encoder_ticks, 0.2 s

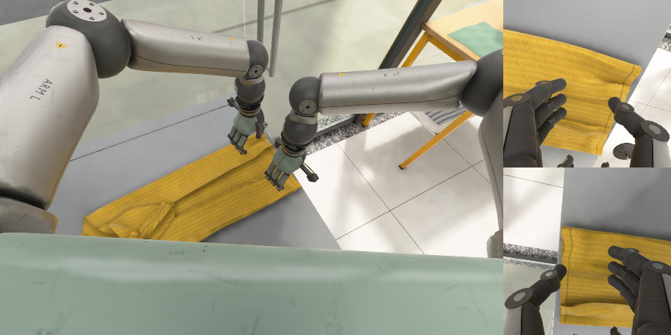R joints 84 24 -108 107 -72 -10 38, 435 -86 78, -1 1 -100, -69 72 2, 57, tips 0 -38 145, 23 37 147, 0 36 147, -23 37 147. L joints 90 7 -115 77 -66 6 -69, 554 33 83, -1 1 -100, 65 -76 -2, 57, tips 0 39 145, 23 -37 147, 0 -36 147, -23 -36 147. Torso joints 806. Base. Head 3 62. Camera 121 3 713, 47 2 -88, 5 -100 0
3008,2327,824,3269,1230,1932,2482,57,0,-38,145,23,37,147,0,36,147,-23,37,147,3074,2132,735,2919,1296,2117,1261,57,0,39,145,23,-37,147,0,-36,147,-23,-36,147,806,0,0,2048,2082,2753

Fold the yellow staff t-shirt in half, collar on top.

3023,2327,799,3287,1251,1928,2559,57,0,-38,145,23,37,147,0,37,147,-23,37,147,3071,2097,717,2849,1313,2144,1189,58,0,39,145,23,-37,147,0,-37,147,-23,-37,147,806,0,0,2048,2081,2753
